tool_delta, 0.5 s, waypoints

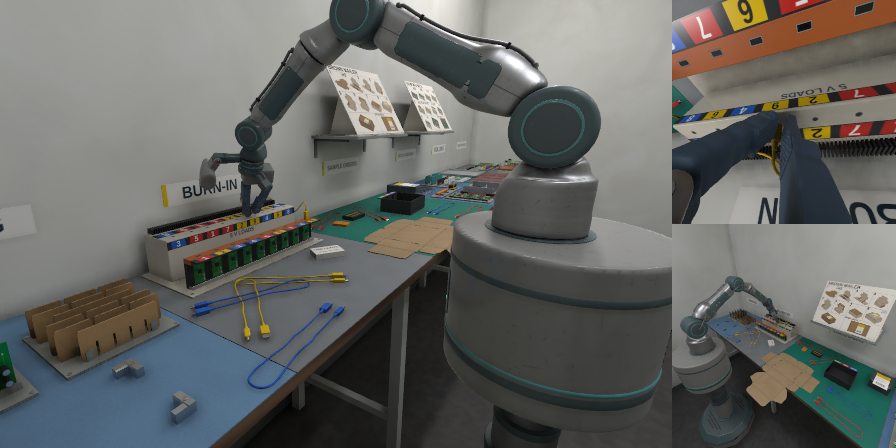R -257 248 1039, -20 92 35, -90 -3 -44, 9. Base. Camera 1177, 0 27 96, 100 0 0

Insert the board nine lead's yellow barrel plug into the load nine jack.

R507499512500503500491 B500500500
